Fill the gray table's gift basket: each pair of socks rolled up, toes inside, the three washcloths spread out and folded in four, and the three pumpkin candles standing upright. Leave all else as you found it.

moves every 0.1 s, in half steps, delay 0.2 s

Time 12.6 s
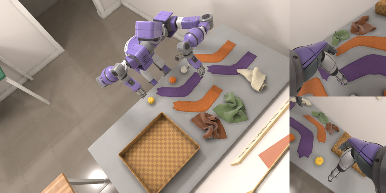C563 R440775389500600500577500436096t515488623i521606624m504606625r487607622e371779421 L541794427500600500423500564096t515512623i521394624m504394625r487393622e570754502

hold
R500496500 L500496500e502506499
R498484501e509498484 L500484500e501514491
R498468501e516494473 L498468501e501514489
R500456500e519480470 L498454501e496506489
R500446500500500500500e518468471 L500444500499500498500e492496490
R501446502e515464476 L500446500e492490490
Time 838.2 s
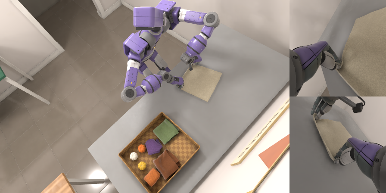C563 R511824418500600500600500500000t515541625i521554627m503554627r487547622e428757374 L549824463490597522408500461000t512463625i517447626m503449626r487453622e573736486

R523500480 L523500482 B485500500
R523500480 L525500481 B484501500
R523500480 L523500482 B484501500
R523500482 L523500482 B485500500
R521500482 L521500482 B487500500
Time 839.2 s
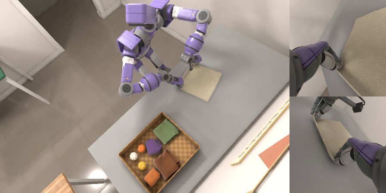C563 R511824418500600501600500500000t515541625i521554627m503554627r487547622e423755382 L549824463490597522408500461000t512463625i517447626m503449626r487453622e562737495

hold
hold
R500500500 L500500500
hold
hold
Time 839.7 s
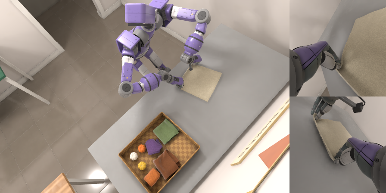C563 R511824418500600501600500500000t514541625i521554627m503554627r487547622e423755382 L549824463490597522408500461000t512463625i517447626m503449626r487453622e561737496

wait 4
L492502509
L487504519
L483506525
L484504522i503516494
L490502514t505479493i503512496m501504497r500497500
L497498509t502488496i501505498m501501498r500495500
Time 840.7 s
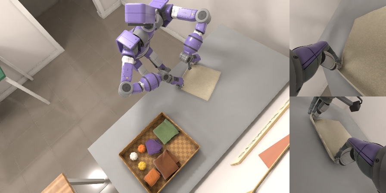C563 R511824418500600501600500500000t515541625i521554627m503554627r487547622e423755382 L547825466490597522408500461000t512463625i517447626m504449626r487453622e562737497

L498498507t500505500i500491501m501494499r500490500
L499496504t500501500i500494501m500500499r500495500
L499490504t500507500i500488501m500496499r500492500
L498482507500502500500t500505500i500492500m500498499r500497500
L499476509496508501500t500508500i500488499m500492499r500492500
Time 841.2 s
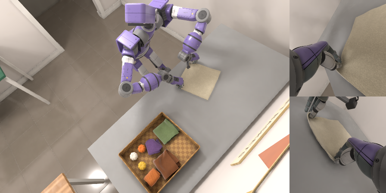C563 R511824418500600500600500500000t514541625i520554627m503554627r487547622e423755382 L545824468491597522408500461000t515461624i521447625m504443626r487445622e562737498

L499472509494516502500t500502500i500497500m500497500r500498500
L501468508491524503500t500505500i500496500m500495500r500494500
L500466506489532504500i500499500
L501472504489536506500t500504500m500497500e510464541
L501484502493536504500t500503500i500499500m500498500r500497500
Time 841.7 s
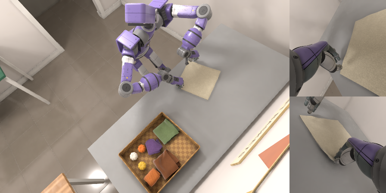C563 R511824418500600500600500500000t514541625i520554627m503554627r487547622e423755382 L545818470492598520404498471016t515468624i521436625m504438625r487438622e564732503

L500492500495536504500
L500496500495536504500t500502500i500498500m500498500
L502496499493538504500
L501496497493538504500t500502500i500498500m500498500r500498500
L499496498495536504500
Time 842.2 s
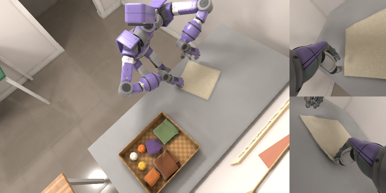C563 R511824418500600500600500500000t514541625i520554627m503554627r487547622e423755382 L545814471493599515400493503024t515473624i521434625m504434625r487433622e566726512

L500498500495538504500t500502500i500498500m500498500
L500498500495538504500
L502496499495536504500t500502500i500498500m500498500r500498500e512514555
L501496497495536504500e515528564
L502498499493538504500t500502500i500499500
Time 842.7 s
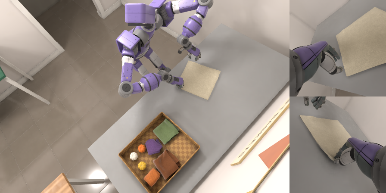C563 R511824418500600500600500500000t514541625i520554627m503554627r487547622e423755382 L545813470494599512408490537029t515475624i521431625m504431625r487431622e568725522

L498500501492538503500m500499500e505522558
L498500501494538500500t500502500i500499500m500498500r500498500e505522558
L496502501493536498500
L498502501493536498500t500502500i500498500e501526552
L498502501492536501500
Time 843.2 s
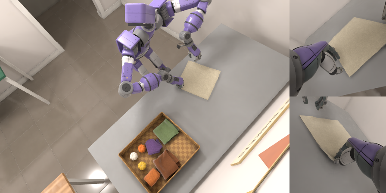C563 R511824418500600500600500500000t514541625i520554627m503554627r487547622e423755382 L545813470496600509426491566033t515477624i521429625m504429625r487429622e570731537

L498504501492536501500t500502500i500498500m500499500r500499500e494528557
L496504501493536498500
L496502501493538498500i500498500m500498500r500498500e491520549
L498500501491538499500i500499500
L499502503492536501500t501502500i500499500m500498500r500498500e488514544
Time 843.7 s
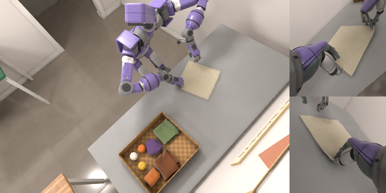C563 R511824418500600500600500500000t514541625i520554627m503554627r487547622e423755382 L545814470499600504451497587038t514480624i521427625m504427625r487427622e569737551

L499502503494536500500i500499500
L498504501494534500500t500501500e491508528
L498502501496522499500
hold
hold
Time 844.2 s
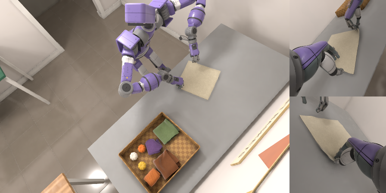C563 R511824418500600500600500500000t514541625i520554627m503554627r487547622e423755382 L544814470500600497482503598041t515481624i521425625m504425625r487424622e567740561

hold
L489514504500496500500
L478528510497494499500t500499500
L470536512496492499500
L473534513496492499500
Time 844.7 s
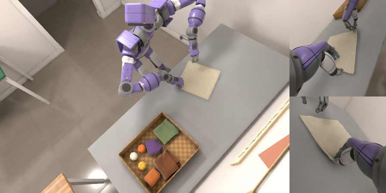C563 R511824418500600500600500500000t514541625i520554627m503554627r487547622e423755382 L543815470501600497485504599042t515481624i521425625m504425625r487424622e567741561

L478534510496494499500
L485532505498496501500r501501500
L492530503i500501500m500501500
L498528501t500498500i500502500m500502500r500503500
L500518500t500497500i500501500m500501500
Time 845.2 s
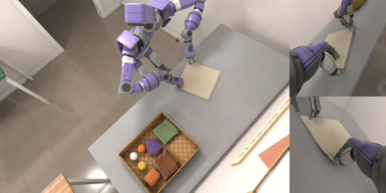C563 R511824418500600500600500500000t514541625i520554627m503554627r487547622e423755382 L537824473501600493479507598041t515480624i521425625m504425625r487424622e567750561

Lt501491499i500504500m500502500r500504500
L501500497t500497500i500504500m500504500
L501500497497500499500t500496500m500502500r500504500
L501502497t500489498i500507499m500504499r500504500
L499502498497500499500t501481494i499511497m500506498r500504500
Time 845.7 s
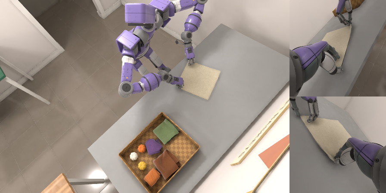C563 R511824418500600500600500500000t514541625i520554627m503554627r487547622e423755382 L537827473501600494479506598031t516474624i521429625m504428625r488429622e567752560

L499500498497500499500t501482494i499511497m500507498r500504500
L500500500496500499500i500508498m500506499r500504500
L502500499496500499500t501495499m500504500
L500500500494500500500i500505499r500503500
L500500500493500498500t500495499i500506499m500503500r500503500
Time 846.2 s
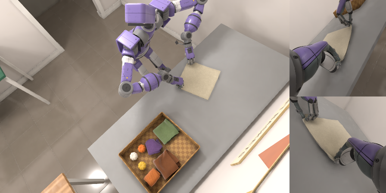C563 R511824418500600500600500500000t514541625i520554627m503554627r487547622e423755382 L537828472502600491479509597004t516457619i521440623m504436623r488435622e566753561

L500500500493500498500t500494499m500503500r500503500
L500500500493500498500t500493498i500507498m500504499r500503500
Lt500492498i499508498m500504499r500503500
L500500500496500499500t500492497m500505499
L500500500494500500500i499509497r500502500
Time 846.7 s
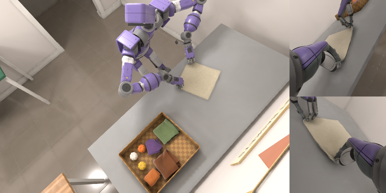C563 R511824418500600500600500500000t514541625i520554627m503554627r487547622e423755382 L537828472503599485480515597002t517456620i521440624m504438624r488440622e565755564

Lt501491497i500510497m501505499r500502500
hold
Li500510497m500505498
Lt500490496i499511497m500506498r500502500
Lt500489496i499511496
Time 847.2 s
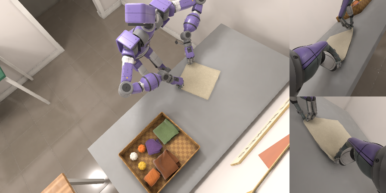C563 R511824418500600500600500500000t514541625i520554627m503554627r487547622e423755382 L537828472503598482480518596001t517456621i521440625m504440625r488444622e564756565

Li499511496
Lt501488495i500512496m500506498
Lr500501499
hold
Lm501507497r500501500
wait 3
R502496499500502500500 L503496497504496501500
R505490496501504502500 L507490496509494501500
R511482494499506504500 L511482490516492503500
R516476490500508506500 L515476489523488505500e522460452
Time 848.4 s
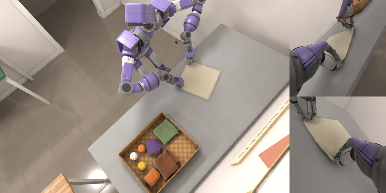C563 R511824418500600500600500500000t514541625i520554627m503554627r487547622e423755382 L538827471503598483479517596000t517456622i521441625m504441625r488446622e565755565

R518472490500510506500 L518470485525484506500
R521468489501512508500 L522468484526482508500t500487494i499512495
R525464485501516510500 L526464483523480507500
R528462484502518512500 L530460482519478506500
R532462481500518513500 L531456479515476506500t501487495
